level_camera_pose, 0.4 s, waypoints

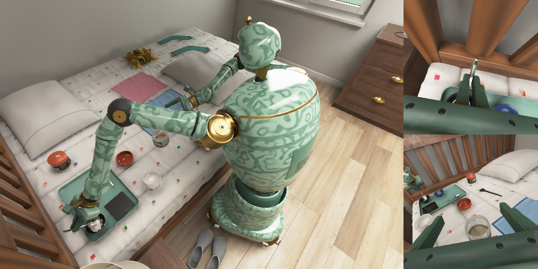R -150 712 744, -90 32 -31, -32 0 95, 110. L -464 814 219, -49 70 -52, -73 0 69, 7. Base. Camera 923, 2 76 65, 100 -2 0
R463678436410532469468500595110 L384703305451570448427500569007 B500500500

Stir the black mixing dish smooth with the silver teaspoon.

L380704308454574450426500567000
